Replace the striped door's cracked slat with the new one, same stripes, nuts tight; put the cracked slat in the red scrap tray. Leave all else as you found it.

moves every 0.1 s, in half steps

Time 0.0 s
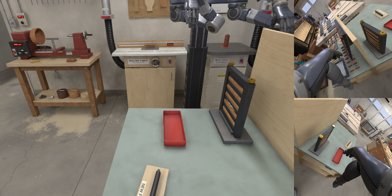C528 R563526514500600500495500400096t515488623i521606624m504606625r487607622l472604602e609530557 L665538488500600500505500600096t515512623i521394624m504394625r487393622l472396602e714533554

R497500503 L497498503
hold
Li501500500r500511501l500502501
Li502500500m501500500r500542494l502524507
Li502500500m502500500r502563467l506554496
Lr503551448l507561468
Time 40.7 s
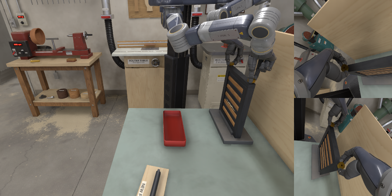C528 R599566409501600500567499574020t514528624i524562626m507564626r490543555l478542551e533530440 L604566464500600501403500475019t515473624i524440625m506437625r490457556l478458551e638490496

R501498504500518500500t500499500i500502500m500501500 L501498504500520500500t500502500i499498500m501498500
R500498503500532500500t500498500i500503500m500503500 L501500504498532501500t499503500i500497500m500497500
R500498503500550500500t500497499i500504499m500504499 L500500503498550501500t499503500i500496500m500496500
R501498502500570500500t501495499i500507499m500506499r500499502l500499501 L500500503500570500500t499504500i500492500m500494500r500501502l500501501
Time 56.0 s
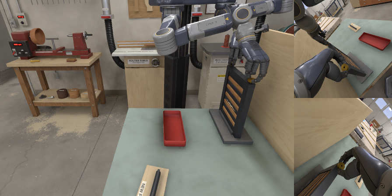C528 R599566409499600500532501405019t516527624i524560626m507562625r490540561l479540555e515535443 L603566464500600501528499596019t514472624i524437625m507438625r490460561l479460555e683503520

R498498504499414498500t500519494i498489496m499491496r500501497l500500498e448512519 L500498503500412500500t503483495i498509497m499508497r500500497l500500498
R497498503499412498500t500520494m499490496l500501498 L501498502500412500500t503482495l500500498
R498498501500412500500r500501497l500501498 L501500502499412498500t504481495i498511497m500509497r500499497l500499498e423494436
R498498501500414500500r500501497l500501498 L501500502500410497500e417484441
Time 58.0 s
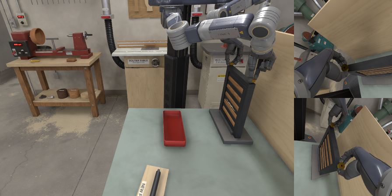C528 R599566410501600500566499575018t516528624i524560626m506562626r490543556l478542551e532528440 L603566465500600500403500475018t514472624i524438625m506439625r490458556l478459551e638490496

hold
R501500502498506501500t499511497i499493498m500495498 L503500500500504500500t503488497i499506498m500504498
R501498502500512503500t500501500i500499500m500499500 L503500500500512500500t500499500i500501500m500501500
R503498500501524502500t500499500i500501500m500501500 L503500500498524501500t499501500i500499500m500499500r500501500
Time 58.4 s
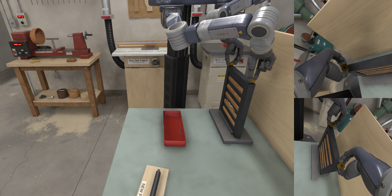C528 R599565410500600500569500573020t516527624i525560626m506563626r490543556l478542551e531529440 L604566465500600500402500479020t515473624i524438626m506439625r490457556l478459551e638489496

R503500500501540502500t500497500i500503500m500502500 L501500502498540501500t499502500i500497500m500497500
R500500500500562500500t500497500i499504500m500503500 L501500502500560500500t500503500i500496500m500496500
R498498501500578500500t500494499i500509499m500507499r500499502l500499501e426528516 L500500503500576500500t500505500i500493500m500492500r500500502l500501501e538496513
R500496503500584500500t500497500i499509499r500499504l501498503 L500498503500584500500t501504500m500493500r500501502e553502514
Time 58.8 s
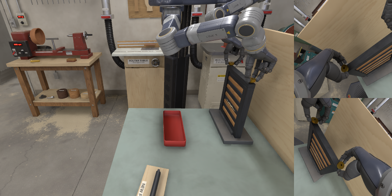C528 R599566409500600500593500537028t516523624i524566626m506567626r490543556l478542551e519534442 L604566464500600500402499521028t514477625i524433626m506434625r490458557l478459551e643487498

R502496506500584500500t499500500i499506499l501498506 L499498506500586500500t501501500r500501506l501502505e561508518
R502498506500586500500i499501500m500501500r500499506l500500504 L501498504500586500500t501498500r500501504l501501504e567512523
R503498503500586500500l500499503 L500500503500586500500e575520527
R501498502502586499500r500500503l500500502 L500500503498584501500r500500502l500500502e585534532
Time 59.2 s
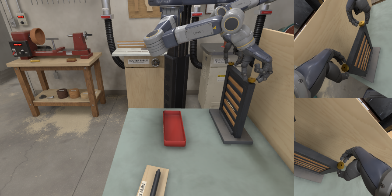C528 R599566409499600500597501474033t515523624i523571625m506571625r490541563l478540556e507536446 L603566464500600501435499576033t515478625i524430626m506429625r490460562l479461556e658490503

R501498502502586499500i500499500r500500502 L500500503498584501500r500500502
R503498503500586500500r500500502l501500502 L500498503500586500500r500500502l500500502
R501498504500586500500 L500498503500586500500r500500502
R500498503500586500500 L500500503500584500500r500500502l500500502e569516560
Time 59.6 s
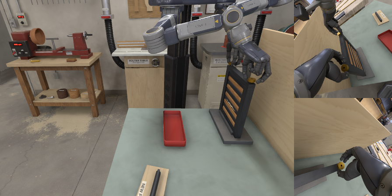C528 R599566409500600500562501421033t515523624i523571625m506571625r490541565l479539559e508533445 L603566464500600501495499600032t515477625i524430626m506429625r490460564l478461558e675495513

R501498502500586500500r500499501 L500500503500584500500r500500502
R501498502500582500500 L500500503501580502500l501500501
R498500501500576500500 L501498502500574503500e533526535
R498500501500564500500 L498498501498564501500
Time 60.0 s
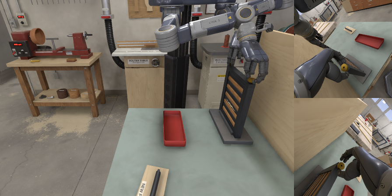C528 R599566409500600500505500400033t515523624i523571625m506571625r490540566l479539559e520531441 L603566464500600501552499585032t515477625i524430626m506429625r490460566l479461559e684499523

R500500503500552500500 L498498501498552501500
R498498504500534500500 L497500503500534500500
R498498504501514502500 L500500503500514500500
hold
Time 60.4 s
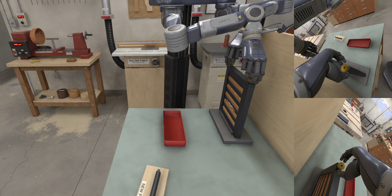C528 R599565409500600500479500402033t515523624i523571625m506571625r490540566l479539559e528531441 L603566464500600500572500569032t515477625i524430626m506429625r490460566l479461559e686505525

R498500501500500500500
Ri500499500 Lt500499500i500502500m500501500
Rt500505500i500495500m500495500 Lt500494500i500506500m500505500
R498498501i500495500
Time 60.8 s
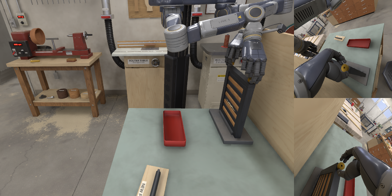C528 R599566409500600500479500402028t515525624i523568626m506568625r490540566l479539559e528531441 L603566464500600500572500569026t515474625i524433626m506432625r490460566l479461559e687505525

Ri500495500m500495500 Lt500495500i500506500m500505500
Rt500499500i500495500m500495500 Lt500500499i500506500m500505500
Ri500495500m500495500 Lt500501500i500506500m500505500
Ri500494500m500495500 Lt500498499i499502499m500501499
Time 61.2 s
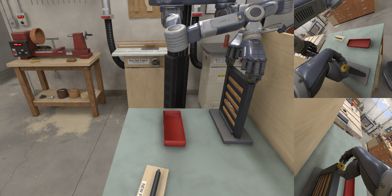C528 R599566408500600500479500402023t515524625i524562626m506563626r490540566l479539559e528531441 L603566464500600500572500569022t515475625i525438626m506437626r490460566l479461559e687505525

Rt501507499i500498499m500499499 Lt501488497i499504498m500502498r500500499l500500499
Rt501515497i499496498m500497498r500500498l500500498 Lt502480495i498506497m500505497r500500497l500500497
R499500506500488500500t502522494i499493497m500494497r500500497e487496500 L500498503500490500500t502477493i498509497m500508497
R500498503500470500500t502521494i498491497m500492497l501500497 L498498501500472500500t502479494i498510497r500500497
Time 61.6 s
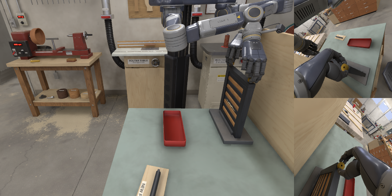C528 R599566409500600500485500401020t515528624i524562625m506563625r490540564l479539557e527530441 L603566464500600501568500573019t515471624i524438625m506437625r490460563l479461557e686504525

R498498501500452500500i498489497m500490496r500500497 L498500501499452498500i498511497r500500497l501499498e487476490
R498498501499438498500r500500497l501500498 L498500501499438498500l501499498e491508482
R498498501499428498500t501520494r500500497l500500498 L498500501500428500500r500500497l501499498e481522467
R500498500500420500500t500520494r500500497l500500498 L501500502501418502500l500500498
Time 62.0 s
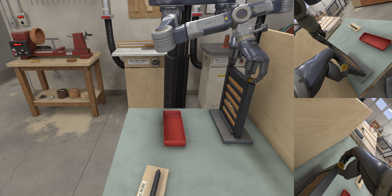C528 R599566409500600500533500406019t517528624i524562626m507562625r491540561l479540555e515532443 L603566464500600500526500596019t514471624i524438626m506437625r490460560l479460554e684503521

R500498503500416500500e445510518 L501500502500412500500r500499497l500500498
R500498503500414500500t499520494r500501497l500501498 L501500502499412498500
R498498501499412498500 L501498502500412500500r500499498l500499498e430488438
R498498501499412498500 L503500500502412499500e422484442
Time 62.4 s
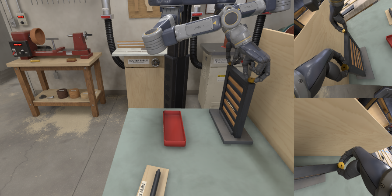C528 R599566409500600500584500445019t517528624i524562626m507562625r491541558l479540552e506534446 L603566464499600500462500592019t514472624i524438626m506437625r490459558l479459552e671501508

R500498503500412500500r499501499l500501499 L504500502502412499500r500499498e420488449
R498498501500412500500 L503500503502412499500e422488458
R500500503500412500500 L503500503502412499500e425476468
R500500503500412500500i498489496r500501499l500501499 L504500505500412500500e427462479
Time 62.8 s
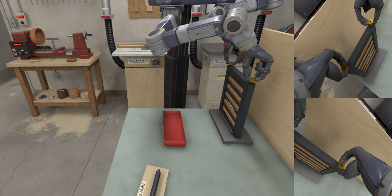C528 R599566409500600500600500508019t516528624i524562626m507562625r490541557l478541552e510535445 L603566464500600500413500550019t514472624i524438626m506437625r490458556l478459551e654497498

R500500503500412500500 L504500505500412500500t503482495i498509497m500507498r499499499e436470485
R500500503500412500500 L504500505500412500500t503481494m500507497e444482488
R500500503501418502500 L504500505501418502500t503480494i498510497m499508497e452484492
R500498503501434502500 L504500505501434502500e463484496
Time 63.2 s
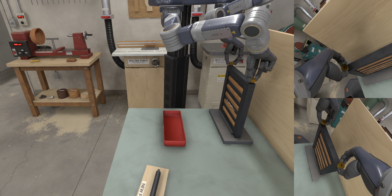C528 R599565409501600500577499564019t516529624i524563626m507563625r490542556l478542551e525530441 L603565464500600500401500489019t515472624i524438626m506437625r490457556l478459551e641492496

R501498504500454500500 L503500503500454500500e474484500
R499498506498476501500t498518494r500501499 L501500504500478500500m500507497
hold
Lt503483495i498509497m500506498
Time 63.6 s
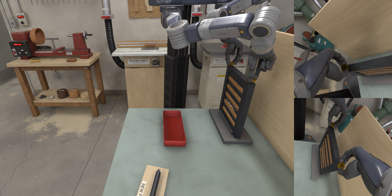C528 R599565409501600500566500575019t515529624i524562625m507563625r490543556l478542551e532527440 L603566464500600500403500474019t515472624i524438626m505438625r490457556l478459551e638490496

Lt503482495
R500498503500502500500t499512497i499493498m499494498 L503500503500502500500t502488497i499506498m500504499
R500500503500506500500t500503500i500498500m500498500 L503500503500506500500t500497500i500502500m500501500
R500500503500514500500t500499500i500501500m500501500 L503500503500514500500t500501500i500499500m500499500
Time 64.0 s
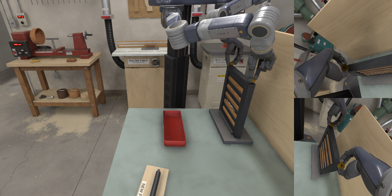C528 R599565409501600500568500573021t515527625i524563626m506564626r490543555l478542551e531527440 L604565464500600500403500478021t515473625i524438626m505437625r490457556l478459551e638490496

R501500502501528502500t500498500i500503500m501502500 L503500503500528500500t500502500i500497500m500497500
R501500502501544502500t501497499i499504499m500503499 L500500503500544500500t499502500i500496500m500496500
R501498502500564500500t501495500i499506500m500505500r500499501l500500501 L500500503500564500500t499504500i500493500m500494500r500500501l500500501
R500498503499578498500t500496500m500505500r500499504l500498504 L500498503500578500500t499504499i500494500r500501504e543492514
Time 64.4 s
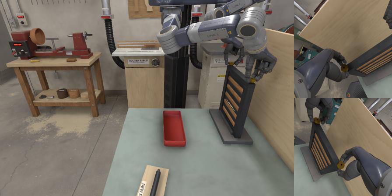C528 R599566409500600500591500541030t515524624i524569626m507568625r490542556l478542551e522532441 L604566464500600501401500517030t515477625i524432626m505432625r490457556l478459552e641487497

R501496504499584498500t500499500i500503500l501497504e428520519 L501498504500584500500m501497500l501502505e557504516
R502496506500586500500r500499507l500499503 L500498503498584501500t500499500r500502506l500501503e563508518
R503498503500586500500r500499504l500500502 L501500502500584503500r500500504l501503504e570514523
R503500503502584499500r500500504l500500502 L501500502500586500500r500499503l501502503e578520530
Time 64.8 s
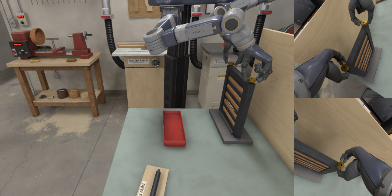C528 R599566409500600500599500486032t515523624i524570625m507570625r490541563l478540555e508534445 L603566464500600500426500567033t515478624i524430626m506430625r490459562l478460556e654489502

R503498503502584499500r500500502 L500500503500586500500r500500502l501501503e584536535
R501498502500586500500r500500502l500500502 L500498503500584500500r500500502
R501498502500588500500r500500502 L500498503498584501500
R501498504502586499500r500500502l500500502 L500500503498586501500r500501501l500499501
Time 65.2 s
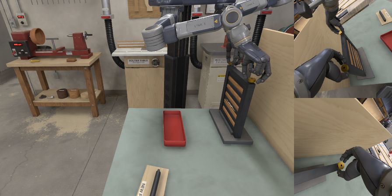C528 R599566409500600500565500424032t515523624i524570625m507570625r490541565l478540558e506531445 L603566464500600500489500599032t515477625i524430626m506430625r490459565l479462558e671494511

R500498503500586500500l501499502 L501500504500586500500r500501501e567514561
R501498502500584500500 L500500503500584500500
R501498502500580500500 L500500503501578502500r500500501
R498500501500574500500 L498500501501572502500e528526529
